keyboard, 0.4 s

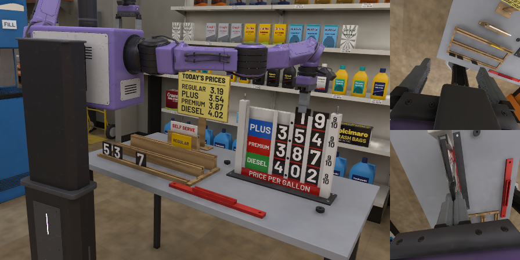R 406 239 1242, 0 100 0, -58 0 -82, 5. L -312 -5 1688, 0 100 0, 91 0 -42, 94. Base. Camera 558, 1 26 97, 100 -4 0

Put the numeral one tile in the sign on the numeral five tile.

-
